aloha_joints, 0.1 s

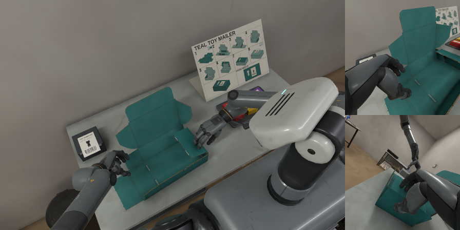R joints 30 57 -52 95 132 -50 -91, 457 -100 89, -1 48 -88, -4 88 48, 47, tips 17 15 124, 26 78 124, 6 78 125, -13 40 67. L joints 27 83 -57 115 84 -20 27, 507 237 136, -14 -48 -87, -97 24 3, 50, tips 17 -14 124, 27 -80 124, 6 -80 125, -16 -80 121. Torso joints 747. Base. Camera -31 251 1074, 56 -25 -79, -48 -87 -7
[0.463, 1.440, -0.997, 2.004, 1.473, -0.347, 0.473, 0.52, 0.017, -0.014, 0.124, 0.027, -0.080, 0.124, 0.006, -0.080, 0.125, -0.016, -0.080, 0.121, 0.516, 0.998, -0.915, 1.656, 2.298, -0.875, -1.593, 0.49, 0.017, 0.015, 0.124, 0.026, 0.078, 0.124, 0.006, 0.078, 0.125, -0.013, 0.040, 0.067, 0.747, 0.000, 0.000, 0.000]

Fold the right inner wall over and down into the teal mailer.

[0.405, 1.373, -0.835, 1.849, 1.877, -0.468, 0.071, 0.52, 0.017, -0.013, 0.124, 0.027, -0.080, 0.125, 0.006, -0.079, 0.125, -0.015, -0.080, 0.121, 0.519, 0.995, -0.922, 1.649, 2.290, -0.874, -1.590, 0.46, 0.017, 0.015, 0.124, 0.027, 0.078, 0.125, 0.006, 0.073, 0.124, -0.013, 0.041, 0.067, 0.747, 0.000, 0.000, 0.000]
